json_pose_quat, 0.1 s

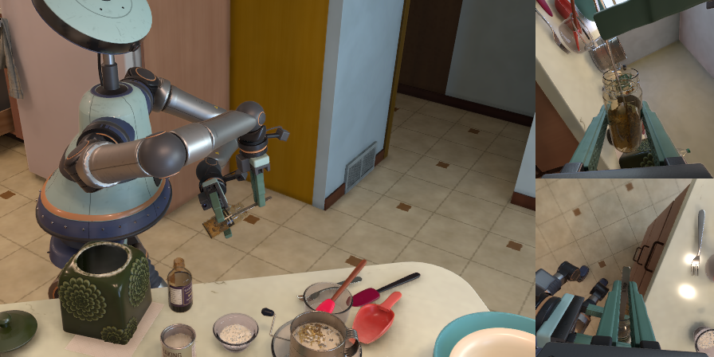R 423 -147 161, 12 7 -99, 50 -87 0, 10. L 343 -209 121, 29 -95 -9, -32 -18 93, 44. Camera 483 -1457 982, -3 86 -50, 100 5 4
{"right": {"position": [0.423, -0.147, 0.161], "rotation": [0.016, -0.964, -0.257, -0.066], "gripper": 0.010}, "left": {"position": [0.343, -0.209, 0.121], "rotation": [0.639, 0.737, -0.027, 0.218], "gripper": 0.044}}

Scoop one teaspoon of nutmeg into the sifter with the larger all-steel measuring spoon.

{"right": {"position": [0.433, -0.141, 0.164], "rotation": [0.013, -0.965, -0.257, -0.059], "gripper": 0.000}, "left": {"gripper": 0.034}}
